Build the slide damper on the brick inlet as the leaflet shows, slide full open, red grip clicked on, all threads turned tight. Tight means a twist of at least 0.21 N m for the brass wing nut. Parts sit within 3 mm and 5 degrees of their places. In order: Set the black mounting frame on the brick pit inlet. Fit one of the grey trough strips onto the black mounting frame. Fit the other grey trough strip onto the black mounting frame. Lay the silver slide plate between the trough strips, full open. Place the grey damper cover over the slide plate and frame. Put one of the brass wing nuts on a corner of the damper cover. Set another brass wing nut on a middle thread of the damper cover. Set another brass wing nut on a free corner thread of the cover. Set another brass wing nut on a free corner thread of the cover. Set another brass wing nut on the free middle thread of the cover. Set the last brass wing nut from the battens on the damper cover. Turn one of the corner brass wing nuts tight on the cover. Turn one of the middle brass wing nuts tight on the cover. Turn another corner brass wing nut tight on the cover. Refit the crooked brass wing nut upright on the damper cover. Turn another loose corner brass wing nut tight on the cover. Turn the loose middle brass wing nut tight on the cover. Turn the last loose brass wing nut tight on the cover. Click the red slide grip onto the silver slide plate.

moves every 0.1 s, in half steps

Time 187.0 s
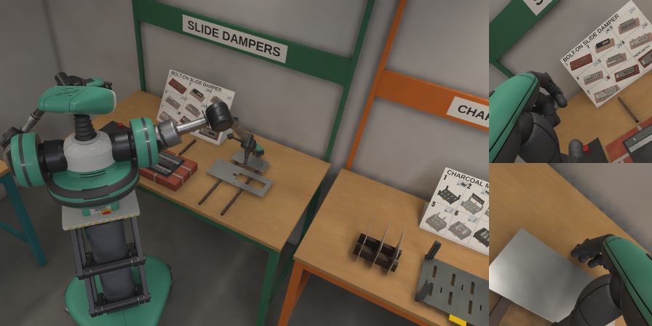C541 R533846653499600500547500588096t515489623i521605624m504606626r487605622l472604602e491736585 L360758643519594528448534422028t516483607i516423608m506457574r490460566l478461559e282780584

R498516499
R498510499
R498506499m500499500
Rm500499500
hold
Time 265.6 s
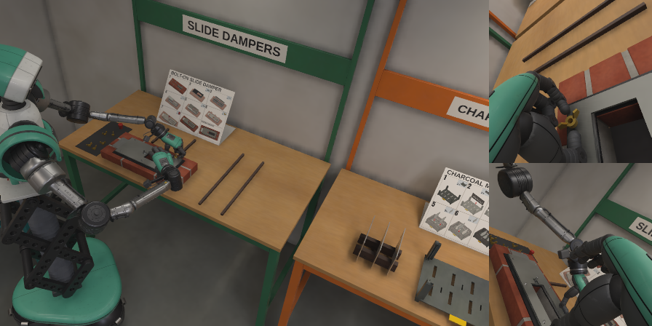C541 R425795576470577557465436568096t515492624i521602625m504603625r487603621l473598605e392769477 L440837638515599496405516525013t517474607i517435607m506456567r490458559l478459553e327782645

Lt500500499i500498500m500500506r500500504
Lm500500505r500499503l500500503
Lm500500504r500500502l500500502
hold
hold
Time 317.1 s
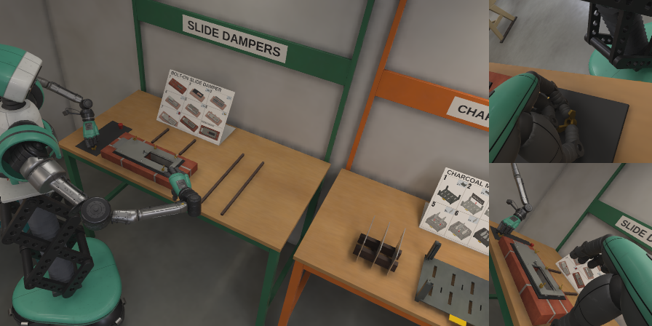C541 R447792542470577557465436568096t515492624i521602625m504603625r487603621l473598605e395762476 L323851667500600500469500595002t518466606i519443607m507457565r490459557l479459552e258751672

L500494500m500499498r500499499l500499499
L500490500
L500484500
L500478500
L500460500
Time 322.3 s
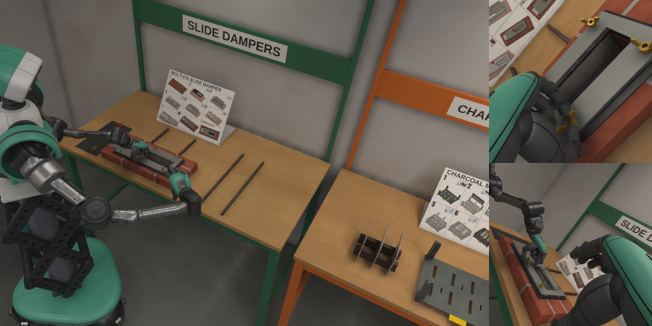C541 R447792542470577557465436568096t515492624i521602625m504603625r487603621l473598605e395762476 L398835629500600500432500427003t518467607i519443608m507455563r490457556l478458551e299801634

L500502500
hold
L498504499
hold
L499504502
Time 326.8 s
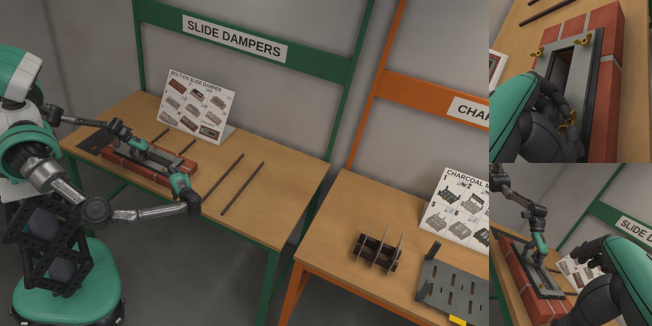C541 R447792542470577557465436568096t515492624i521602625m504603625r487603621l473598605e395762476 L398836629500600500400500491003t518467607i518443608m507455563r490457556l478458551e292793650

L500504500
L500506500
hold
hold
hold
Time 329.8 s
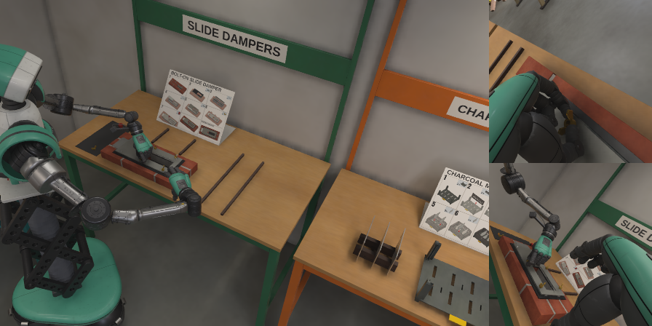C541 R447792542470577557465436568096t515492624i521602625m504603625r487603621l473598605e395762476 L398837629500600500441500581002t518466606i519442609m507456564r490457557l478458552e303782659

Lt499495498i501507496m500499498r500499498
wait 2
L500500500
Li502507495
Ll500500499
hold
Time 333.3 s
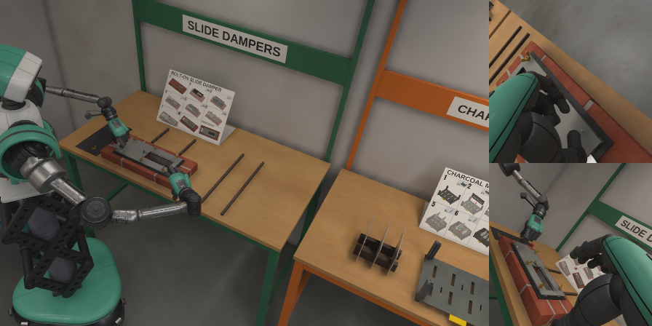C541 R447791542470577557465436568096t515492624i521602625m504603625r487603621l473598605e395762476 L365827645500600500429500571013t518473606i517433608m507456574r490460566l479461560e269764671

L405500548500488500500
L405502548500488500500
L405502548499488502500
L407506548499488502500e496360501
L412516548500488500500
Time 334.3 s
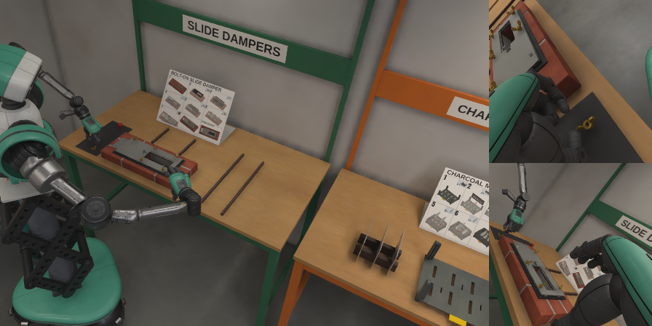C541 R447791542470577557465436568096t515492624i521602625m504603625r487603621l473598605e395762476 L330841662500600499419500559013t518473606i517433608m507456574r490460566l479461560e257732674

L501506498
hold
hold
L497504497500494500500
L495512496500488500500
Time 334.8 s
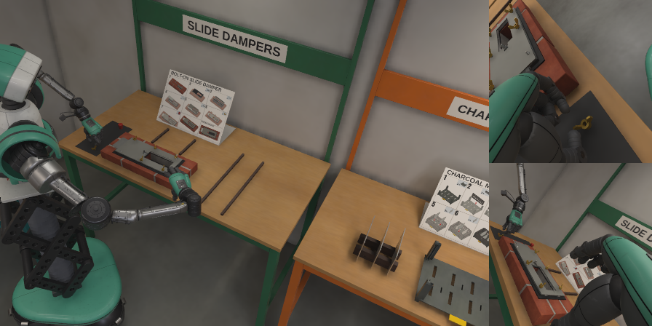C541 R447792542470577557465436568096t515492624i521602625m504603625r487603621l473598605e395762476 L330843662500600500418500558013t518473606i517433608m507456574r490460566l479461560e257733674

L496526494500486500500
L498534495501488498500
L497532497
L498524499
L500512500
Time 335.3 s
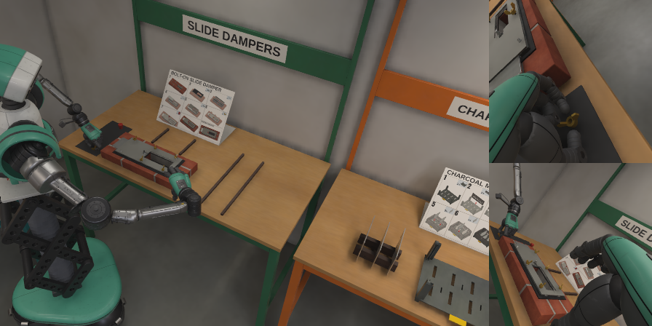C541 R447791542470577557465436568096t515492624i521602625m504603625r487603621l473598605e395762476 L330850661500600500414500551013t518473606i517433608m507456574r490460566l479461560e256738674

L500504500
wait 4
L500500500
L500502500
Lt500497500i500503500
Lt500495500i501505500
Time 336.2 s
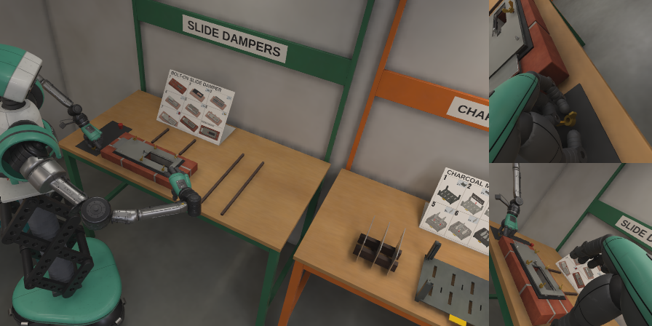C541 R447792542470577557465436568096t515492624i521602625m504603625r487603621l473598605e395762476 L330851661500600500414500551013t518472606i517434608m507456574r490460566l479461560e256739674

hold
Li501505500
Li500505500
Lt500499500i499500500
Lt500498500i500498500
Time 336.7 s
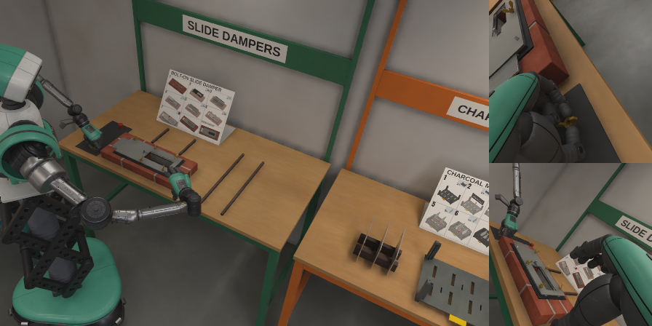C541 R447792542470577557465436568096t515492624i521602625m504603625r487603621l473598605e395762476 L330851661500600500414500551005t518468607i518440608m507456574r490460566l479461560e256739674

Lt500497500i500498500
Lt500496500
Lt500500499i500501499
Lt500499498i500504498m500500499r500500499l500499499
Lt501497497i501506497m500500497r500500497l501500497
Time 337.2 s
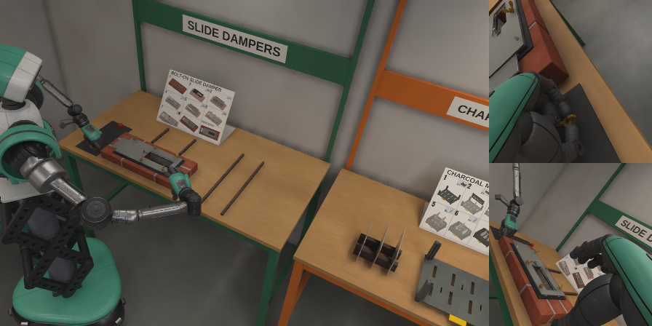C541 R447792542470577557465436568096t515492624i521602625m504603625r487603621l473598605e395762476 L330851661500600500414500551003t517465606i518439607m507456574r490460566l479461559e256739674

Lt501497499i501504499
L500502500i500502500m500500497r500500497l501500497
Lt500499500i500501500m500500497r500500497
L500502500m500500497l500499498
Lm500500497r499499498
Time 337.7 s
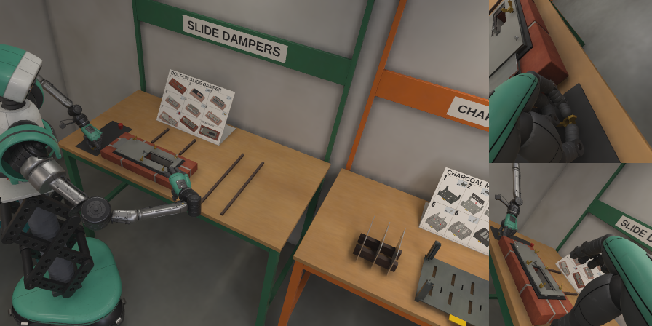C541 R447792542470577557465436568096t515492624i521602625m504603625r487603621l473598605e395762476 L330851661500600500414500551002t518465606i518441607m507456569r491460561l479461555e256739674

Li500502500
hold
L500502500t500498499
Lt500497499r500499499
Lm500500499l500499499
Lt500496498i501503499m500500498r500499498l500499498
Lt500495498r500499498
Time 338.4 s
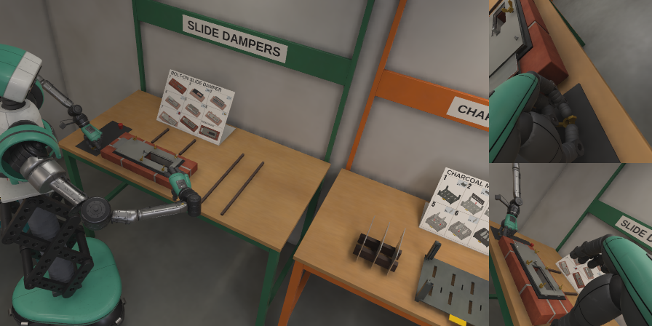C541 R447792542470577557465436568096t515492624i521602625m504603625r487603621l473598605e395762476 L330851661501600500414501551002t518465606i518441607m507456566r490458559l478459554e256740674

Lm500499498r500499498l500499498
Li500504498m500499498r500499498
Lt500495498
L500500500l500500499
hold
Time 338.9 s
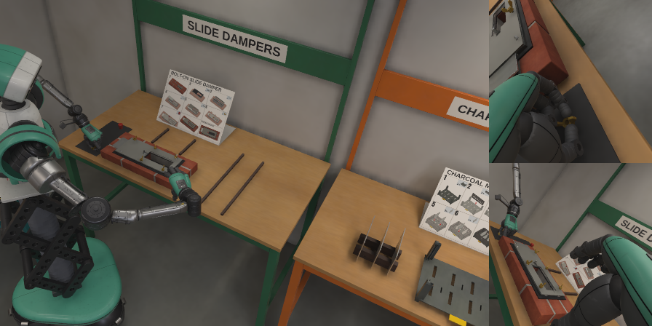C541 R447792542470577557465436568096t515492624i521602625m504603625r487603621l473598605e395762476 L330851661501600500414500551002t517465606i518441607m507455564r490457557l478458552e256740674

hold
Lt501497499i500502500l501500500
Lt501498499i500501500m500501502r500500501l501501502
Lm500501503r500501502
L500494500r500501502l500501502
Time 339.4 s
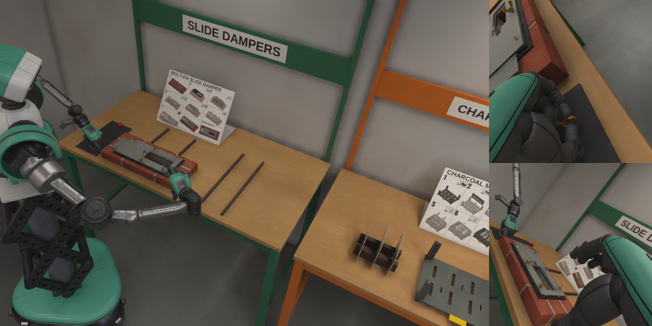C541 R447791542470577557465436568096t515492624i521602625m504603625r487603621l473598605e395762476 L330851661500600500414500551002t518465606i518441607m507456564r490457557l478459552e256740674

L498488499m500500502r500501502
L498482499i500502499l500500501
L498478499l501500501e496480501
L500456500e489468496
L503432499
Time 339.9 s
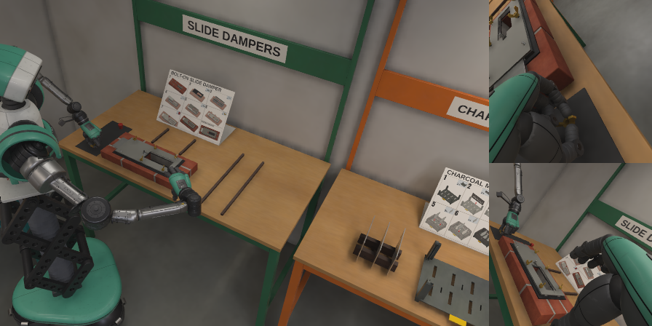C541 R447791542470577557465436568096t515492624i521602625m504603625r487603621l473598605e395762476 L330845661500600500414500551002t518465606i518441608m507456567r490459560l479460554e255734674

L515416494499492502500
L530414487499486502500t500497499i500503499
L541438485500482500500m500500499
L544472482500478500500r500499499l500500499
L547492480500478500500i501503498r500499498
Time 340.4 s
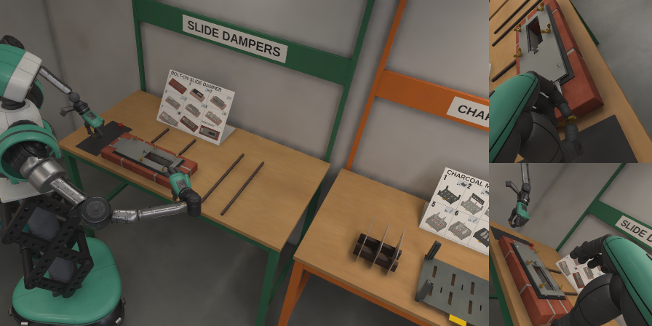C541 R447792542470577557465436568096t515492624i521602625m504603625r487603621l473598605e395762476 L337828658500600501408499540002t518465606i518441608m507456566r490458560l479460554e255723673

L548496476498478499500t501496498i501504498m500500499
L550496477498476499500m500500498l500499499
L551496475498474499500r500500499l500499499
L557496477500472500500
L566500474502468501500
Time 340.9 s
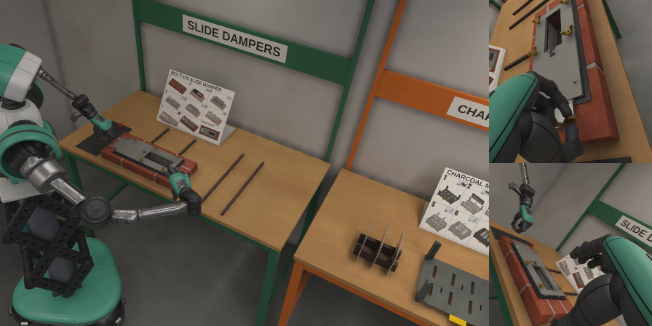C541 R447791542470577557465436568096t515492624i521602625m504603625r487603621l473598605e395762476 L351827652499600499402499519002t518465606i519441607m507456564r490458558l478459552e257735674

L578504470503464499500e515634486
L581508467501462498500t500495498m500499499r499499499l500500499
L572514470500464500500i500505498
L548522478502476501500t500494498r500499499
L521530488
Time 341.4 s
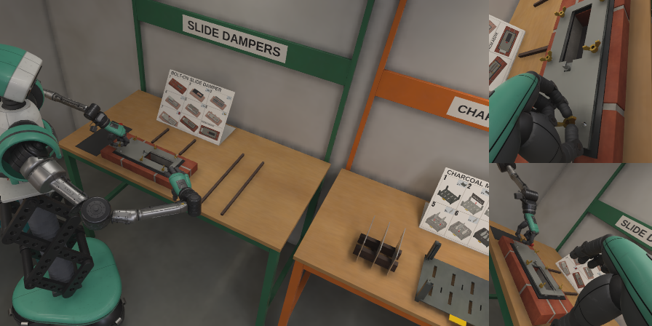C541 R447792542470577557465436568096t515492624i521602625m504603625r487603621l473598605e395762476 L369830645499600500401499489002t517465606i518441608m507455563r490457557l478459551e265768668

L505522498501498498500t501495498i501504498m500500499r500500499
Lt501497499i501503499m500500501r500501500
Lt501498499i501502499m500501502r500501502l501500502
Lm500501503l501501502
Lm500501503r500501502l501501502
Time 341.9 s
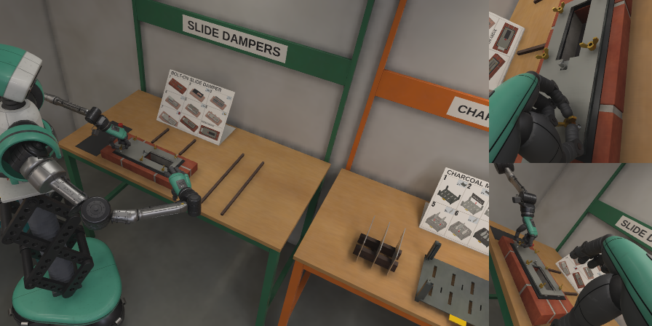C541 R447791542470577557465436568096t515492624i521602625m504603625r487603621l473598605e395762476 L370833644500600500401500488002t518465606i519441608m507456565r490458558l478459553e265770667

L499504497
L497508497t500497499r500500501l500500501
L496508499
L498508499i500503498
hold
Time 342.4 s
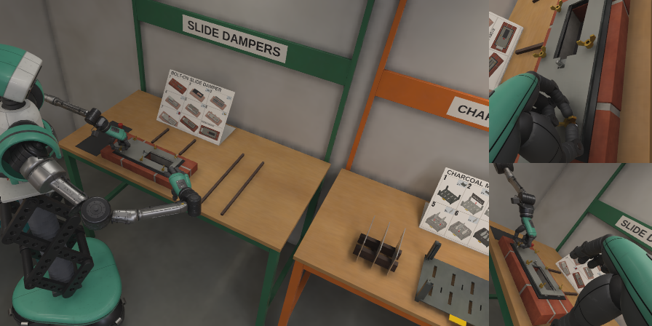C541 R447792542470577557465436568096t515492624i521602625m504603625r487603621l473598605e395762476 L369835644500600500401500488001t518465607i519441608m507456567r490458559l478460554e265771666

Lm500500499
Lr500500499l500500499
hold
L498500499
L498502499
L498504499
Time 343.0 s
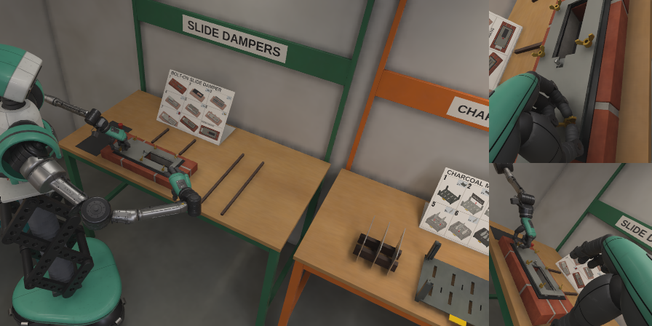C541 R447792542470577557465436568096t515492624i521602625m504603625r487603621l473598605e395762476 L369835644500600500401500488001t518465607i518441608m507456566r490458559l478460553e265771666

hold
L500502500
L500502500
hold
L500502500
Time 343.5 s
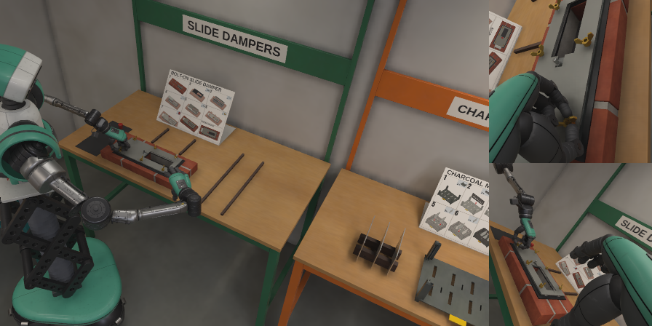C541 R447792542470577557465436568096t515492624i521602625m504603625r487603621l473598605e395762476 L369836644500600500401500488001t518465607i518441607m507456566r490458559l478460553e265771666

hold
L499502502i500502499
Lm500500501r500500501l501500501
Lt500498499
hold
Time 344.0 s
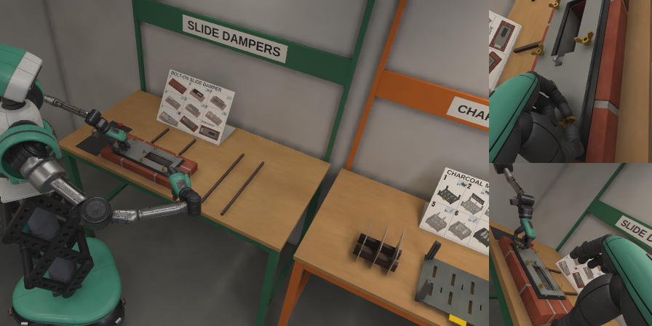C541 R447792542470577557465436568096t515492624i521602625m504603625r487603621l473598605e395762476 L369836644500600500401500488001t518465606i518441607m507456567r490458559l479460554e265771666

hold
hold
L501500498500502500500t500498499i500503499
L500500500500516500500
L500500500500530500500
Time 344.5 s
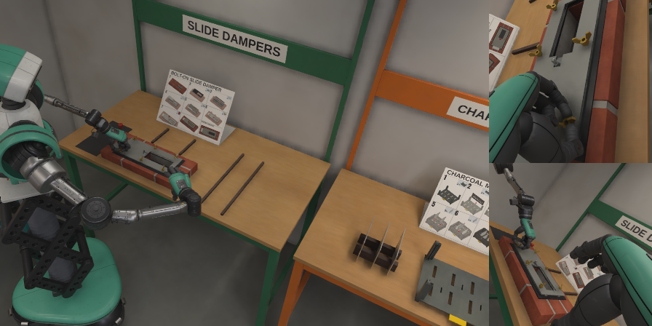C541 R447792542470577557465436568096t515492624i521602625m504603625r487603621l473598605e395762476 L369837644500600500400500493001t518465606i518441608m507456567r490458560l479460554e265771667

L498498499500538500500
L498498499500540500500
L498500499500540500500i501504498
L499500502500540500500t500497498m500500499r500500499l500500499
L499498502500540500500t500496498i501504498m500499498r500500498
